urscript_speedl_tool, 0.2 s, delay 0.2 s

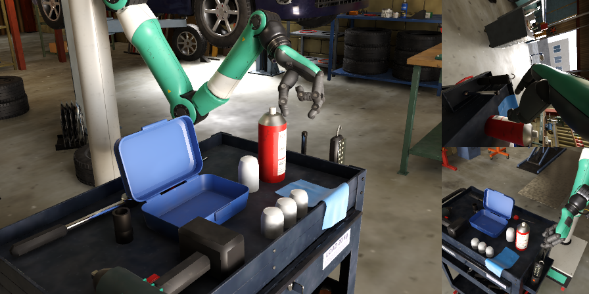R 188 345 1092, -21 78 -58, 94 -1 -35, 28, tips 21 24 153, 22 91 155, 9 54 93. Camera 1476, -1 37 93, 100 3 0

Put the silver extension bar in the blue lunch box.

speedl(in_tool([0.022, 0.009, 0.000, 0.01, -0.03, -0.01]), a=5)
rq_move(213)
set_thumb([0.000, -0.006, 0.004])
set_index([-0.003, 0.012, 0.004])
set_middle([0.000, 0.000, 0.009])
